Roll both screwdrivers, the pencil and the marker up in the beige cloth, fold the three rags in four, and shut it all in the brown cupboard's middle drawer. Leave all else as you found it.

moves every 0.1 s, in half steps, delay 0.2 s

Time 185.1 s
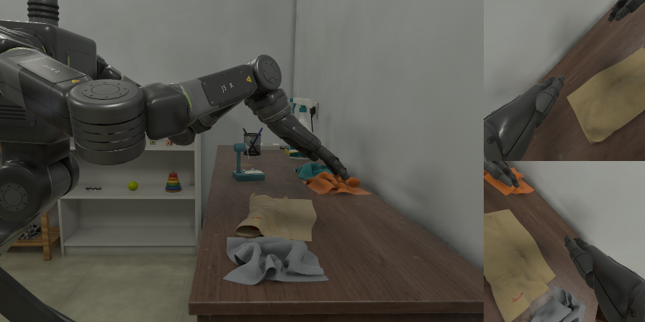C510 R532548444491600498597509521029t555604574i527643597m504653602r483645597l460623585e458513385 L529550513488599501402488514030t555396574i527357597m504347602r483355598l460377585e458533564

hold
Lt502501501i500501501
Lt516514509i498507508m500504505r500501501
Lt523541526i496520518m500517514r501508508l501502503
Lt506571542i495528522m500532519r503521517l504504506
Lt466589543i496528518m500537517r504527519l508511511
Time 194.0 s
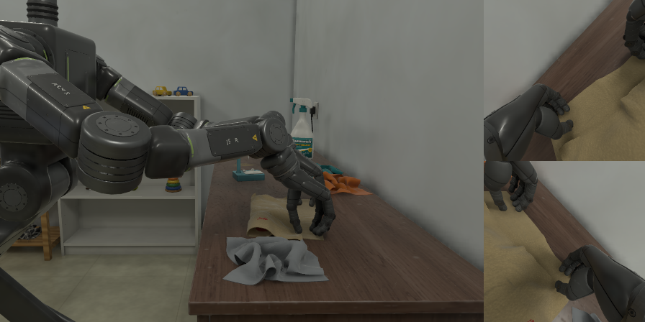C510 R542575450499600500597501524019t516530624i521564625m504563625r488564621l473566609e459525392 L549575501501600500402501519017t515470624i521438625m504438625r487436622l472434609e459535549

R529502506499496498500 L513504509i500496500
R529502506499496498500t499502500 L513504509501496502500
R528502504499496498500 L513502509m500497500
R528502504500496500500t499502500 L513502509500496500500i501496501
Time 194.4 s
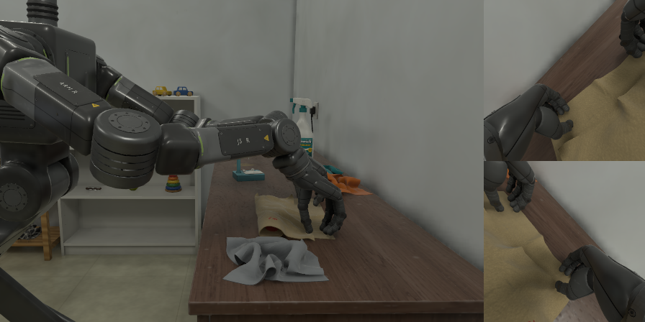C510 R547575451499600500596501526019t515530625i521564625m504563625r488564621l473566609e461524397 L552575502500600500401500517018t515470624i520437625m504438625r487436622l472434609e461533547

R530502504 L513502509i501497501m500497501
R529502506499496498500 L513504509502496499500t500499500r500502500l500502500
R529502506499496498500 L513504509t501493499i500502500m500501500r500505500l500504500
R529502506499496498500t500503499 L513504509501496502500t501487496i499506498m500503499l500504500
